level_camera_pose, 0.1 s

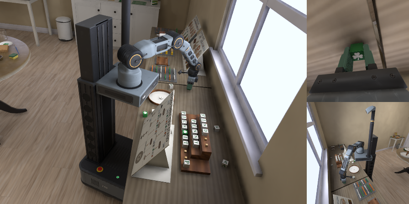R 376 934 1486, -1 100 0, 26 0 96, 27. Base. Camera 959, 6 60 80, 100 -10 0
R594734622499600500526500596027 B500500500

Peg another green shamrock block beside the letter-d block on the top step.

R594733621499600500526500596019
